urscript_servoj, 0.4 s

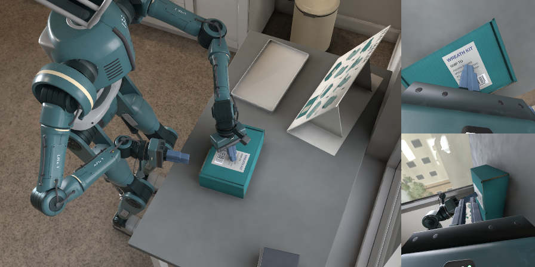R joints 3 51 -65 128 -65 -60 7, 377 -150 905, 98 17 -13, -13 -2 -99, 12. L joints 71 3 -88 70 65 -71 29, 516 -74 868, 20 -17 -97, -65 -76 0, 0. Torso joints 428. Base. Camera 793 -904 2322, -24 51 -83, 94 35 -5
servoj([0.0474, 0.8954, -1.1429, 2.2372, -1.1344, -1.0394, 0.1138]) # right
rq_move(227) # right
servoj([1.2423, 0.0606, -1.5350, 1.2281, 1.1337, -1.2473, 0.4996]) # left
rq_move(255) # left
set_torso([0.428])
set_base([0.000, 0.000, 0.0000])

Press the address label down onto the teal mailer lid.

servoj([0.0484, 0.8942, -1.1427, 2.2365, -1.1331, -1.0398, 0.1130]) # right
servoj([1.2305, 0.1116, -1.5462, 1.4114, 1.0937, -1.2953, 0.6283]) # left
rq_move(253) # left
set_base([0.000, 0.000, -0.0001])
